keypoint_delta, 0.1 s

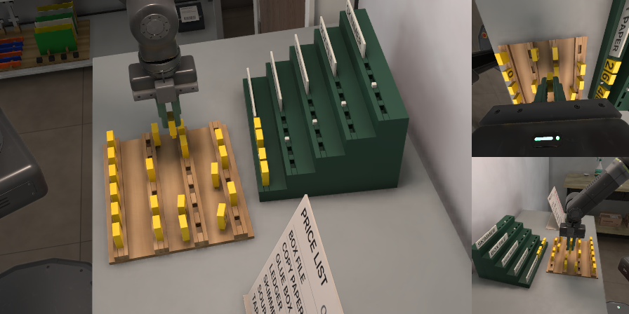R -168 789 866, -1 100 0, 99 1 17, 11. Base. Camera 901, -5 72 69, 100 6 0

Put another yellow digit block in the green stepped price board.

R558488510510499503489499498
